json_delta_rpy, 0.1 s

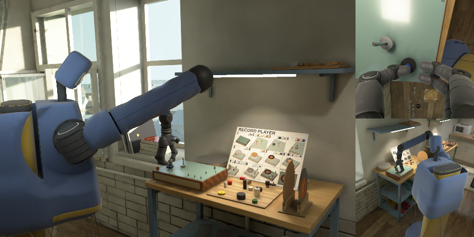R 600 144 94, 0 0 -100, -89 -46 0, 17, tips 0 -21 162, 15 18 160, -15 19 160. Base. Camera -71 -1486 623, 41 90 -15, 91 -42 -3

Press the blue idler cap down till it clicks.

{"arm": {"grip": 0.12}}
